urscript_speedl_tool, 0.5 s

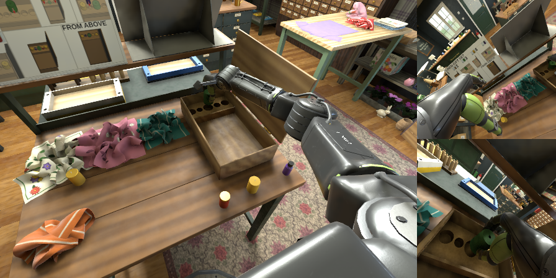R 6 498 707, -9 97 24, -32 -25 91, 40, tips 15 18 124, 24 72 125, 7 73 125, -10 43 56, -22 42 51. L -269 50 377, 0 100 0, 42 0 -91, 96, tips 15 12 123, 21 -106 124, 4 -106 125, -13 -107 122, -28 -104 102. Base. Head -25 48. Camera 607, 1 74 67, 100 -1 0

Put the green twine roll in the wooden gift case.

speedl(in_tool([0.000, 0.000, 0.005, -0.01, -0.01, 0.01]), a=5) # right
rq_move(188) # right
set_thumb([0.000, 0.000, 0.000]) # right
set_index([0.000, 0.000, 0.000]) # right
set_middle([0.000, 0.000, 0.000]) # right
set_ring([0.000, 0.000, 0.000]) # right
set_little([0.000, 0.000, 0.000]) # right
speedl(in_tool([0.000, 0.000, 0.000, 0.00, 0.00, 0.00]), a=5) # left
rq_move(0) # left
set_thumb([0.000, 0.000, 0.000]) # left
set_index([0.000, 0.000, 0.000]) # left
set_middle([0.000, 0.000, 0.000]) # left
set_ring([0.000, 0.000, 0.000]) # left
set_little([0.000, 0.000, 0.000]) # left
set_base([0.000, 0.000, 0.000])
set_head([0.00, 0.00])
